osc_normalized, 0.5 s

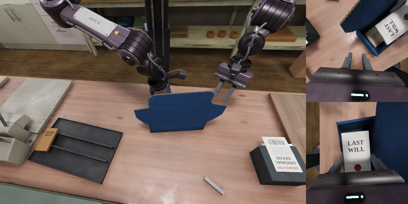R 517 -33 900, 5 33 -94, 99 -15 0, 84. L 539 164 925, 22 -26 -94, -76 -65 0, 30. Base. Camera 869 -117 1390, -60 2 -80, 12 99 -7

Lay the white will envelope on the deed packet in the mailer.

[0.031, 0.069, -0.019, 0.002, -0.008, 0.069, -0.48, -0.003, 0.000, 0.002, 0.000, 0.000, 0.000, 0.46, 0.000, 0.000, 0.000]
